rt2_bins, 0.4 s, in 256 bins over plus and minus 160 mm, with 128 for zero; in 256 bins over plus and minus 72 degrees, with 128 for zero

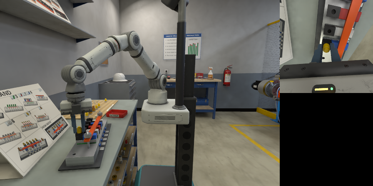R 390 563 101, 0 0 -100, -90 -43 0, 20. Base. Camera 89 1102 347, 9 -98 -18, -100 -9 -2

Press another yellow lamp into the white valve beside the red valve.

0 128 128 137 128 128 128 182 128 128 128
